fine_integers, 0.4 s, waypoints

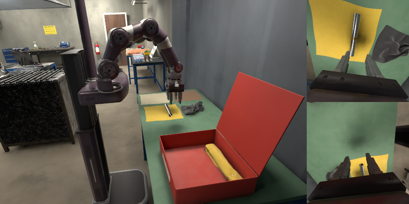R 441 -94 185, -2 0 -100, -100 0 2, 48. L 465 104 131, 0 0 -100, 100 0 0, 47. Base. Camera 187 -1088 631, 10 91 -40, 99 -13 -4
44113,-9428,18542,22086,-22142,-135,4772,46522,10415,13120,22233,22146,44,4737,0,0,0

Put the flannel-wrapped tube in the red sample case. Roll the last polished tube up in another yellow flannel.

49966,4076,10649,22145,-22216,-168,4772,50685,17737,9197,22297,22211,-103,4737,3,-1,0
